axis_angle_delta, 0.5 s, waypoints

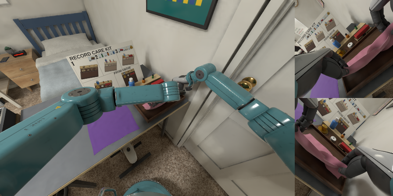R 624 -176 89, 0 0 -100, 81 58 0, 2, tips 16 40 123, 22 57 124, 4 57 124. L 520 -30 90, 1 0 -100, -81 -58 -1, 0, tips 16 -42 123, 21 -55 125, 4 -53 124. Base. Head 0 49. Camera 155 0 558, 66 0 -75, 0 -100 0

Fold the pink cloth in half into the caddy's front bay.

right position: -2.7 -2.1 5.6; rotation: -0.46 -0.89 -0.01 0.1; gripper: 0.0; thumb: 0.1 1.1 -0.4; index: -0.1 -0.7 -0.3; middle: 0.0 -0.3 -0.1
left position: -2.9 -2.1 5.5; rotation: -0.02 0.99 -0.11 0.6; thumb: 0.1 -1.1 -0.4; index: 0.0 1.0 -0.4; middle: 0.0 0.2 -0.1
base: 0.0 0.0 0.0
